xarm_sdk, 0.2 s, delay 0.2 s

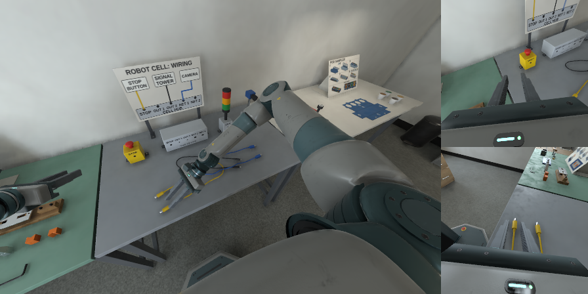R 456 44 50, -14 80 -58, 99 17 0, 32. L 629 324 219, 77 -28 -57, -34 -94 0, 36. Base. Head -26 47. Camera 126 -34 679, 61 -30 -73, -44 -90 0
right.set_servo_cartesian([455.9, 43.9, 49.7, -179.9, -54.4, 99.6])
right.set_gripper_position(212)
left.set_servo_cartesian([629.4, 324.4, 218.7, -179.8, -55.2, -20.1])
left.set_gripper_position(239)
base.move(0.0, 0.0, 0.0)
head.move(-26.4, 47.0)

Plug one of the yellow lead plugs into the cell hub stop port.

right.set_servo_cartesian([451.5, 67.2, 22.0, -180.2, -54.2, 100.8])
left.set_servo_cartesian([629.4, 324.7, 218.6, -179.9, -55.2, -20.1])
base.move(0.0, -0.2, 0.0)
